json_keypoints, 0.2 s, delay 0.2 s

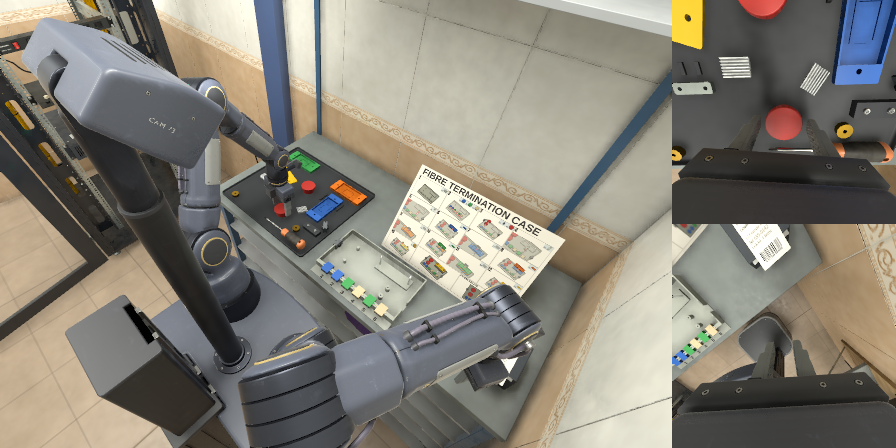R 242 -399 251, 0 0 -100, -50 -86 0, 26. L 399 332 37, -1 0 -100, -9 -100 0, 66. Base. Camera -74 -364 902, 48 44 -76, 69 -72 2
{"right": {"points": [241.7, -398.8, 370.9, 253.4, -379.2, 250.9, 230.4, -418.8, 250.9]}, "left": {"points": [400.5, 332.7, 157.3, 395.3, 289.5, 37.5, 402.8, 375.1, 37.1]}, "base": [0.0, 0.0, 0.000]}

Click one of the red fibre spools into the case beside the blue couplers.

{"right": {"points": [241.3, -399.1, 370.9, 252.9, -379.5, 250.9, 229.9, -419.1, 250.9]}, "left": {"points": [398.9, 331.9, 150.8, 395.5, 301.4, 30.8, 401.3, 362.2, 30.8]}, "base": [0.0, 0.0, 0.001]}
